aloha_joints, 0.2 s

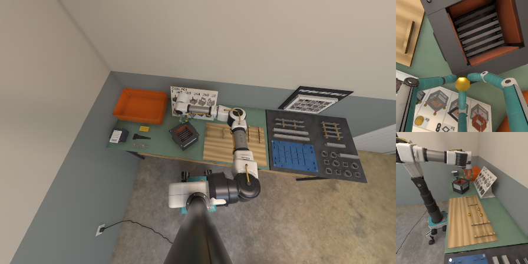R joints 79 13 -93 88 79 -85 4, 583 59 953, 0 0 -100, 31 95 0, 24, tips 0 -18 199, 17 8 200, -15 10 200. Torso joints 473. Base. Camera 38 -8 1974, 39 -2 -92, -7 -100 0
[1.373, 0.224, -1.615, 1.528, 1.376, -1.475, 0.067, 0.14, 0.000, -0.018, 0.199, 0.017, 0.008, 0.200, -0.015, 0.010, 0.200, 0.473, 0.000, 0.000, 0.000]

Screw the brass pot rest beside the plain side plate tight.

[1.341, 0.222, -1.566, 1.525, 1.344, -1.513, 0.757, 0.05, 0.000, -0.006, 0.195, -0.002, 0.002, 0.194, -0.001, -0.001, 0.194, 0.473, 0.000, 0.000, 0.000]
